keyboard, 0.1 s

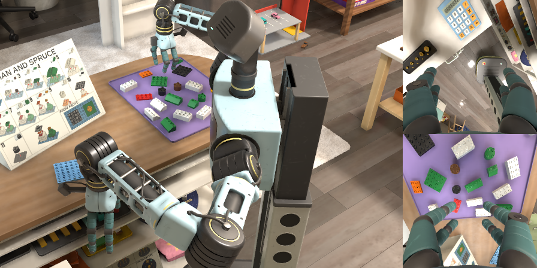R -99 1060 1710, 0 100 -2, 54 -1 -84, 46, tips 19 -31 131, 19 31 131, -19 31 131, -19 -31 131. L -187 945 825, 0 100 0, 0 0 100, 112, tips 19 66 131, 19 -66 131, -19 -66 131, -19 66 131. Base. Camera 1231, 2 63 78, 100 -3 0

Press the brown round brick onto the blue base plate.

R> d6 f21 w14 q1
